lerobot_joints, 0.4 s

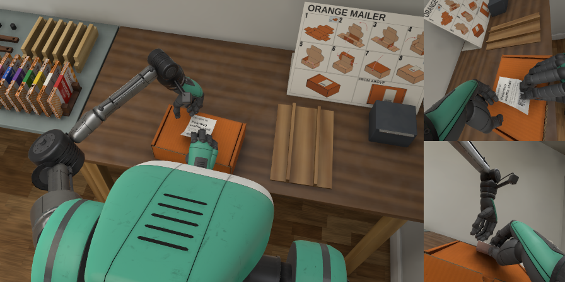R joints 17 7 -59 99 99 54 -81, 492 102 872, 83 25 -49, 53 -15 83, 0, tips 16 43 123, 21 53 125, 4 54 125, -12 46 121, -28 51 110. L joints 70 36 -57 85 68 -84 -8, 561 146 885, -21 23 -95, -64 71 31, 29, tips 15 -25 124, 21 -69 126, 4 -69 126, -13 -70 122, -27 -72 109. Torso joints 231. Base. Camera -117 -74 1890, 51 11 -85, 20 -98 -1
{"right_j1.pos": 16.7, "right_j2.pos": 6.7, "right_j3.pos": -59.5, "right_j4.pos": 99.4, "right_j5.pos": 99.1, "right_j6.pos": 53.7, "right_j7.pos": -80.5, "right_grip.pos": 0, "right_thumb_x.pos": 15.9, "right_thumb_y.pos": 42.9, "right_thumb_z.pos": 123.4, "right_index_x.pos": 21.1, "right_index_y.pos": 52.8, "right_index_z.pos": 125.4, "right_middle_x.pos": 4.0, "right_middle_y.pos": 54.2, "right_middle_z.pos": 124.8, "right_ring_x.pos": -12.2, "right_ring_y.pos": 46.2, "right_ring_z.pos": 120.6, "right_little_x.pos": -28.0, "right_little_y.pos": 50.6, "right_little_z.pos": 109.5, "left_j1.pos": 70.4, "left_j2.pos": 35.6, "left_j3.pos": -57.4, "left_j4.pos": 84.5, "left_j5.pos": 68.5, "left_j6.pos": -83.7, "left_j7.pos": -8.0, "left_grip.pos": 30, "left_thumb_x.pos": 15.0, "left_thumb_y.pos": -24.9, "left_thumb_z.pos": 124.3, "left_index_x.pos": 21.1, "left_index_y.pos": -68.7, "left_index_z.pos": 125.7, "left_middle_x.pos": 3.9, "left_middle_y.pos": -69.0, "left_middle_z.pos": 125.6, "left_ring_x.pos": -12.8, "left_ring_y.pos": -69.7, "left_ring_z.pos": 121.5, "left_little_x.pos": -27.0, "left_little_y.pos": -71.7, "left_little_z.pos": 108.9, "t1.pos": 230.7, "forward.pos": 0.0, "left.pos": 0.0, "turn_left.pos": 0.0}

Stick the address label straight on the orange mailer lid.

{"right_j1.pos": 16.8, "right_j2.pos": 6.6, "right_j3.pos": -59.5, "right_j4.pos": 99.5, "right_j5.pos": 99.1, "right_j6.pos": 53.8, "right_j7.pos": -80.7, "right_grip.pos": 0, "right_thumb_x.pos": 16.9, "right_thumb_y.pos": 56.9, "right_thumb_z.pos": 117.4, "right_index_x.pos": 19.8, "right_index_y.pos": 39.2, "right_index_z.pos": 119.5, "right_middle_x.pos": 4.3, "right_middle_y.pos": 50.2, "right_middle_z.pos": 122.9, "right_ring_x.pos": -12.2, "right_ring_y.pos": 46.1, "right_ring_z.pos": 120.5, "right_little_x.pos": -28.0, "right_little_y.pos": 50.6, "right_little_z.pos": 109.5, "left_j1.pos": 70.1, "left_j2.pos": 31.8, "left_j3.pos": -61.1, "left_j4.pos": 84.0, "left_j5.pos": 66.2, "left_j6.pos": -80.7, "left_j7.pos": -4.0, "left_grip.pos": 30, "left_thumb_x.pos": 15.1, "left_thumb_y.pos": -24.7, "left_thumb_z.pos": 124.3, "left_index_x.pos": 21.3, "left_index_y.pos": -68.7, "left_index_z.pos": 125.9, "left_middle_x.pos": 4.0, "left_middle_y.pos": -68.4, "left_middle_z.pos": 124.8, "left_ring_x.pos": -12.8, "left_ring_y.pos": -69.6, "left_ring_z.pos": 121.6, "left_little_x.pos": -27.1, "left_little_y.pos": -71.5, "left_little_z.pos": 108.9, "t1.pos": 229.8, "forward.pos": 0.0, "left.pos": -0.3, "turn_left.pos": 0.0}
